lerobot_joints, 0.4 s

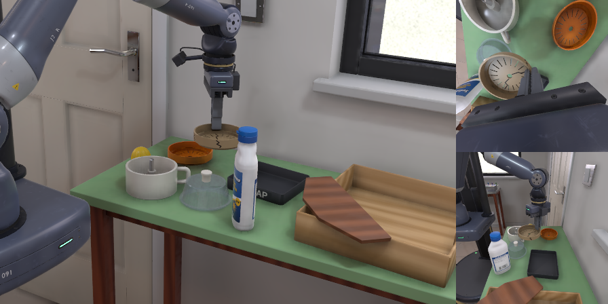R joints -78 48 65 0 67 36, 178 536 851, 0 0 -100, -66 75 0, 3. Torso joints 411. Base. Camera 867 -544 1277, -48 80 -36, 85 53 4
{"j1.pos": -77.5, "j2.pos": 47.8, "j3.pos": 65.0, "j4.pos": -0.1, "j5.pos": 67.3, "j6.pos": 36.3, "grip.pos": 2, "t1.pos": 410.6, "forward.pos": 0.0, "left.pos": 0.0, "turn_left.pos": 0.0}

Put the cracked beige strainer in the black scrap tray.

{"j1.pos": -72.5, "j2.pos": 61.9, "j3.pos": 45.6, "j4.pos": -0.1, "j5.pos": 72.2, "j6.pos": 24.1, "grip.pos": 0, "t1.pos": 410.6, "forward.pos": -0.2, "left.pos": 0.0, "turn_left.pos": 0.0}
